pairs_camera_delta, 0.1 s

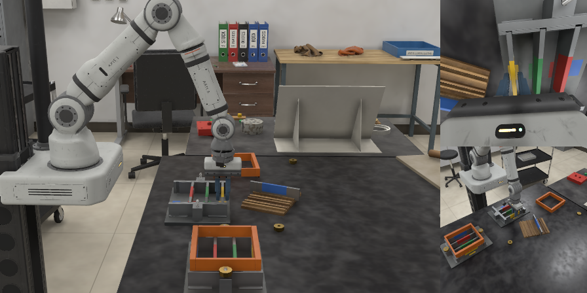R 8 153 1750, -1 95 31, -100 -1 0, 18. Base. Camera 719, 1 -95 -31

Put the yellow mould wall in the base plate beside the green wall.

position x=-1 y=+1 z=+1 rotation rx=+0.0 ry=-0.1 rz=+0.0 grip=+6 | base forward=+0 left=+0 turn_left=+0.0
